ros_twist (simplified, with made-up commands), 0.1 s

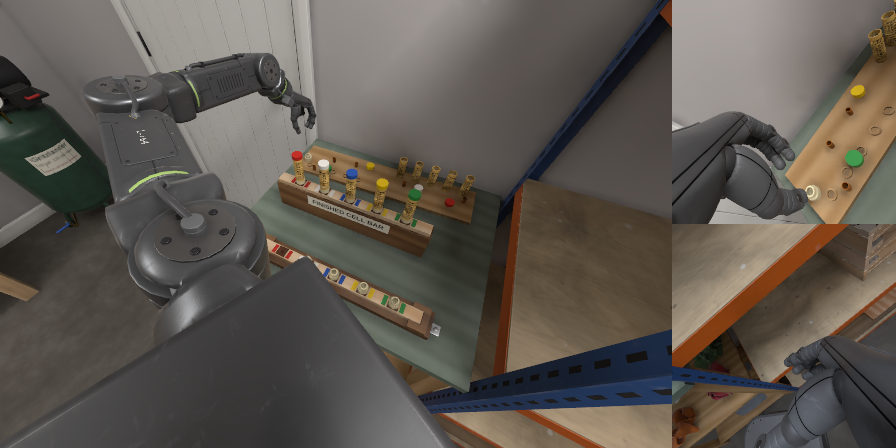R 263 -329 105, -14 87 -48, 76 -21 -61, 81, tips 13 -10 103, 18 89 104, 3 90 105, -11 90 102, -24 88 86. L 422 659 172, -1 -2 -100, -98 -19 1, 28, tips 13 -19 105, 20 -60 105, 6 -59 105, -8 -34 56, -18 -32 50. Base. Head 53 53. Camera 95 61 593, 36 49 -80, 80 -60 0

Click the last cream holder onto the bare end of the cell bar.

right_twist: {linear: {x: 0.003, y: 0.002, z: 0.000}, angular: {x: 0.00, y: 0.00, z: 0.00}}
right_gripper: {position: 0.081}
right_thumb: {thumb_x: 0.000, thumb_y: 0.000, thumb_z: 0.000}
right_index: {index_x: 0.000, index_y: 0.000, index_z: 0.000}
right_middle: {middle_x: 0.000, middle_y: 0.000, middle_z: 0.000}
right_ring: {ring_x: 0.000, ring_y: 0.000, ring_z: 0.000}
right_little: {little_x: 0.000, little_y: 0.000, little_z: 0.000}
left_twist: {linear: {x: 0.064, y: 0.091, z: -0.190}, angular: {x: -0.01, y: -0.01, z: 0.61}}
left_gripper: {position: 0.027}
left_thumb: {thumb_x: 0.000, thumb_y: 0.000, thumb_z: 0.000}
left_index: {index_x: 0.000, index_y: 0.000, index_z: 0.000}
left_middle: {middle_x: 0.000, middle_y: 0.000, middle_z: 0.000}
left_ring: {ring_x: 0.000, ring_y: 0.000, ring_z: 0.000}
left_little: {little_x: 0.000, little_y: 0.000, little_z: 0.000}
cmd_vel: {linear: {x: 0.000, y: 0.000}, angular: {z: 0.00}}
head: {pan: 0.00, tilt: 0.00}
